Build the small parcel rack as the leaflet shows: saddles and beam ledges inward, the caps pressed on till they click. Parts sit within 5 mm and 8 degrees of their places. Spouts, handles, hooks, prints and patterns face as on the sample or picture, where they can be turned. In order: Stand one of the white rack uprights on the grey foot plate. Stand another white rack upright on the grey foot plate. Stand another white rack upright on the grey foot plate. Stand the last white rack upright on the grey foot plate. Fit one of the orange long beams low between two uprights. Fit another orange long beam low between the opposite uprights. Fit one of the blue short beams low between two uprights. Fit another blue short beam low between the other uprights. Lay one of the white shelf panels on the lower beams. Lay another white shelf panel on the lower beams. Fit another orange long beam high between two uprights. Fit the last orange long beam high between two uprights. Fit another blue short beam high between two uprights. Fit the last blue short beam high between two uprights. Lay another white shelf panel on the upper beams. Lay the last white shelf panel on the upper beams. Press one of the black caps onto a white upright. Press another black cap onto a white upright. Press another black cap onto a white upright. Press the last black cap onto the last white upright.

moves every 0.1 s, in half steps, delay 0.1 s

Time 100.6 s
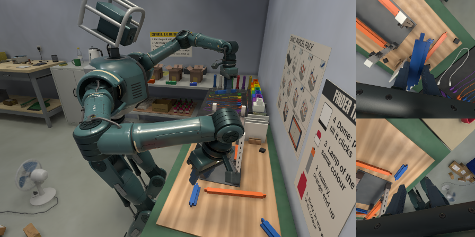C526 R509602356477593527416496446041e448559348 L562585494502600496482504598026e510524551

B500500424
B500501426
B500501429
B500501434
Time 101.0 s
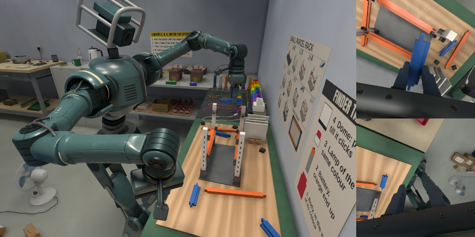C526 R474602338485593532405496469041e409559346 L561584457501600496508504600026e527524524

B500501441
B500501450
B500500460
B500500470
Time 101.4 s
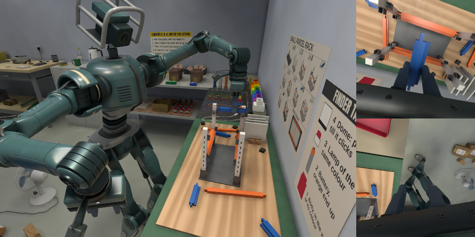C526 R451602332491593534401496485041e392559350 L556584436500600496524504597026e531524510

B500500483
hold
hold
hold
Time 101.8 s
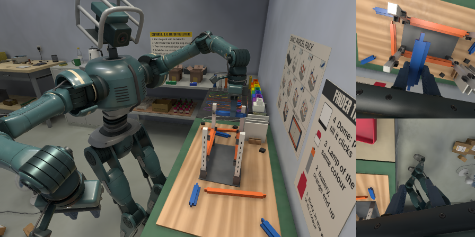C526 R442602330493593535401496491041e384559352 L553584428500600496529504595026e533524504

hold
L497514499
L495534498500498500500
L489562494500496500500
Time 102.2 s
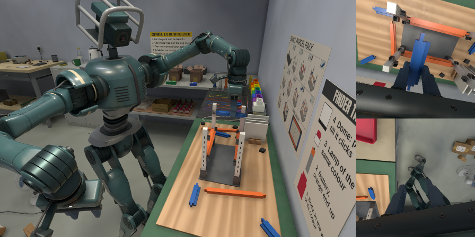C526 R442602330492593535401496490041e384559352 L552587428500600496529504596026e534525504

L483586490500494500500
L481600486500494500500
L480602482498492501500
L481594480498492501500
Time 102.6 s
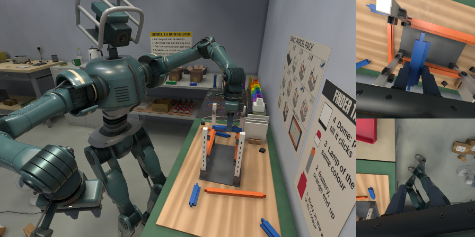C526 R442602330492593535401496490041e384559352 L549606426500600496525504597026e536533500

L484584478500494500500
L489560479
L493538483
L497518488
